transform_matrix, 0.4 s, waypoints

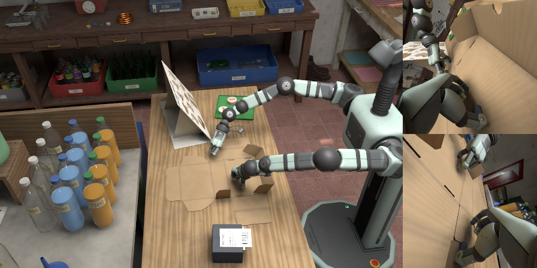R 709 -159 823, 33 4 -94, 40 90 18, 27, tips 12 12 91, 13 65 92, 5 37 62, -8 34 55. L 624 36 820, 14 6 -99, -23 97 3, 25, tips 16 -12 90, 14 -64 90, 5 -37 63, -9 -34 55. Base. Camera 830 1120 2069, -4 -75 -65, -99 9 -5
right matrix: -0.855 0.402 0.326 0.709 0.437 0.899 0.039 -0.159 -0.278 0.176 -0.944 0.823; gripper: 0.027; thumb: 0.012 0.012 0.091; index: 0.013 0.065 0.092; middle: 0.005 0.037 0.062; ring: -0.008 0.034 0.055
left matrix: -0.962 -0.235 0.141 0.624 -0.228 0.972 0.060 0.036 -0.151 0.026 -0.988 0.820; gripper: 0.025; thumb: 0.016 -0.012 0.090; index: 0.014 -0.064 0.090; middle: 0.005 -0.037 0.063; ring: -0.009 -0.034 0.055
base: 0.000 0.000 0.000

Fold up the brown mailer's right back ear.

right matrix: -0.862 0.398 0.315 0.708 0.434 0.899 0.050 -0.150 -0.263 0.180 -0.948 0.827; gripper: 0.011; thumb: 0.020 0.018 0.088; index: 0.013 0.066 0.092
left matrix: -0.964 -0.237 0.121 0.623 -0.228 0.970 0.084 0.038 -0.138 0.054 -0.989 0.800; gripper: 0.033; thumb: 0.017 -0.012 0.090; index: 0.011 -0.079 0.095
